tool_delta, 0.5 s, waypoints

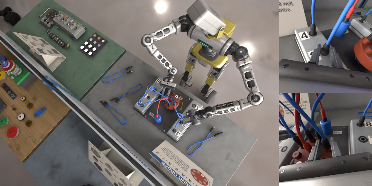R -30 1406 497, -33 43 -84, -93 0 37, 27. L 90 1448 312, -86 47 -18, -20 0 98, 27. Base. Camera 1539, -15 92 35, 99 16 0

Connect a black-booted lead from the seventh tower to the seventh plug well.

R499500489501499500499 L499501494500499500499 B500500500
